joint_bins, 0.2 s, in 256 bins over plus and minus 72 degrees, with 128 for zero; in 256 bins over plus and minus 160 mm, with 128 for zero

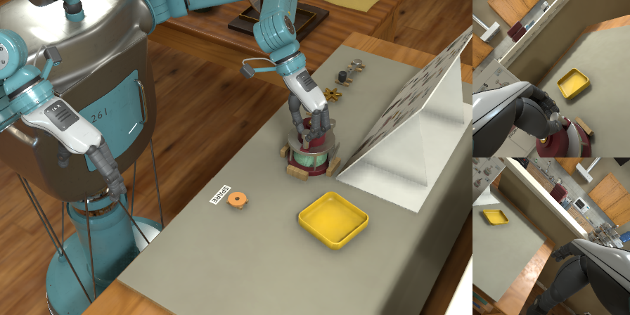R joints 141 69 -83 118 -85 98 -130, 433 -305 316, 0 0 -100, 100 0 0, 96, tips 15 -12 123, 21 106 124, 4 106 125. L joints 113 43 -94 108 68 -71 60, 573 156 133, 0 0 -100, -99 16 0, 13, tips 14 -33 124, 24 -61 125, 6 -61 125. Torso joints 222. Base. Camera 993 -702 944, -42 60 -68, 83 55 -3

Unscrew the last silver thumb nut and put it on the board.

128 128 128 128 128 128 128 255 128 128 128 128 128 128 128 128 128 129 115 126 124 123 102 171 0 128 128 128 128 128 128 128 128 128 129 128 128 128
